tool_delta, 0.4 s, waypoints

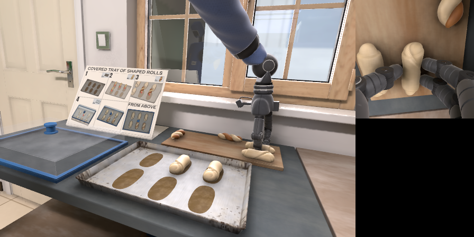R 297 245 672, 9 100 -2, 52 -3 85, 28, tips 0 -32 176, 15 20 177, -15 19 177. Base. Camera 281, 1 24 97, 100 -5 0

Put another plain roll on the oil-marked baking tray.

R501497466500500498485t500505499i500497499m500496499 B500500500
